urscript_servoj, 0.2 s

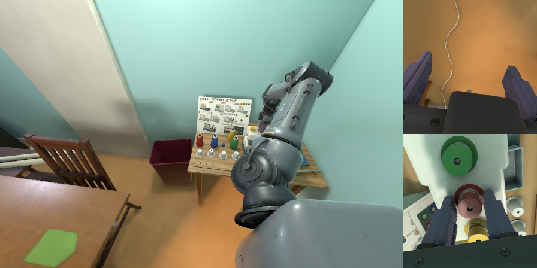R joints 50 133 -121 72 -34 41 49, -191 -785 201, 0 0 -100, 9 100 0, 36. L joints 15 -9 -29 82 -1 -99 32, 463 -7 9, 0 0 -100, 0 -100 0, 94. Torso joints 411. Base. Head -86 44. Camera 166 -82 799, 5 -72 -69, -100 -7 0
servoj([0.8759, 2.3131, -2.1147, 1.2541, -0.5889, 0.7232, 0.8539]) # right
rq_move(156) # right
servoj([0.2638, -0.1565, -0.5127, 1.4280, -0.0214, -1.7339, 0.5551]) # left
rq_move(0) # left
set_torso([0.411])
set_base([0.000, 0.000, 0.0000])
set_head([-1.5012, 0.7651])

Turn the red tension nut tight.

servoj([0.8774, 2.3139, -2.1146, 1.2545, -0.5888, 0.7219, 0.8542]) # right
rq_move(254) # right
set_base([0.000, 0.000, 0.0002])
